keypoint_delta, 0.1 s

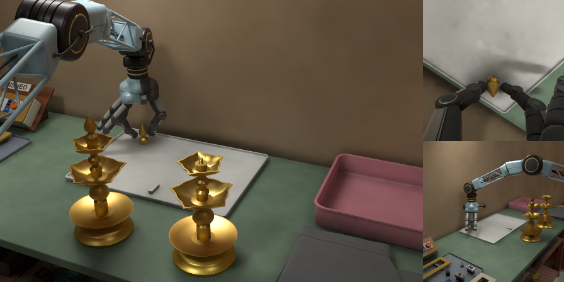R -223 730 1470, 0 100 0, -98 0 -21, 29, tips 0 -27 176, 30 125 157, 0 26 178, -30 125 157. Base. Camera 780, -1 46 89, 100 2 0

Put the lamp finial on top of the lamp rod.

R500500500494500498506500501t500501499i500499500m500495501r500500500
